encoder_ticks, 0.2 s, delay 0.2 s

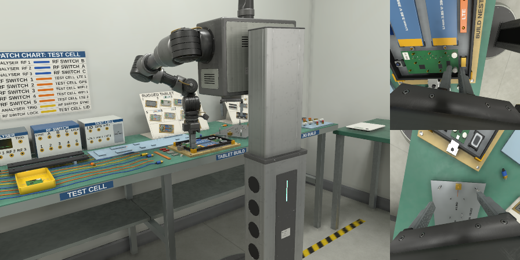R joints 98 34 -119 107 -65 -1 -152, 493 -258 142, 0 0 -100, 72 69 0, 100. L joints 80 8 -119 114 -66 -21 -87, 357 87 40, 0 0 -100, -98 19 0, 17. Torso joints 813. Base. Camera -915 798 434, 85 -49 -21, -50 -86 -4
3159,2430,698,3266,1308,2037,318,100,2964,2137,698,3350,1299,1812,1062,17,813,0,0,2048

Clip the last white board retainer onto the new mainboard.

3159,2429,698,3266,1307,2038,319,100,3002,2202,709,3451,1273,1811,1170,21,813,0,0,2048
